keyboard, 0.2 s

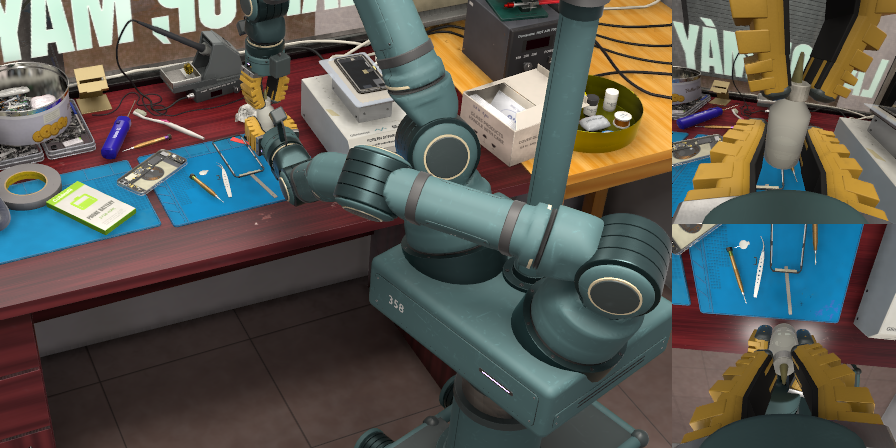R -92 1079 1745, 0 100 0, 79 0 62, 15. L -91 1135 1742, -38 0 92, 92 0 38, 28. Camera 2053, 2 62 79, 100 -3 0

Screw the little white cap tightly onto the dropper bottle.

R> w1 z16 L> x9
